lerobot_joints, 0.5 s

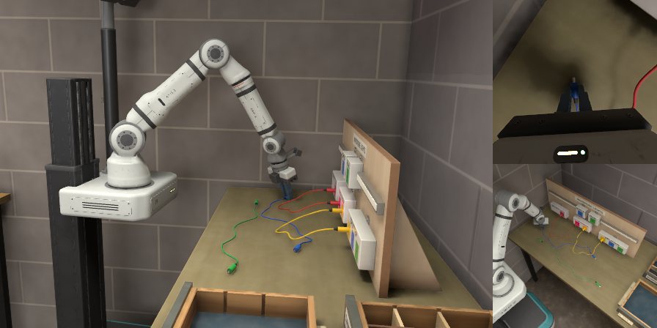R joints -21 40 110 36 14 -58, 584 239 15, 24 25 -94, 72 -70 0, 12. Torso joints 515. Base. Camera 729 -1375 476, -18 96 -21, 98 19 2
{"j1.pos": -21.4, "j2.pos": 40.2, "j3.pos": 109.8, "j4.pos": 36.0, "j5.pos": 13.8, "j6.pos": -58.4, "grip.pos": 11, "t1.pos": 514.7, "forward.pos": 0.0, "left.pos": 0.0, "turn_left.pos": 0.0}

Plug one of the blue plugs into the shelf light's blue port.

{"j1.pos": -19.5, "j2.pos": 34.1, "j3.pos": 108.9, "j4.pos": 23.2, "j5.pos": 19.6, "j6.pos": -43.8, "grip.pos": 0, "t1.pos": 514.7, "forward.pos": 0.0, "left.pos": 0.0, "turn_left.pos": 0.0}
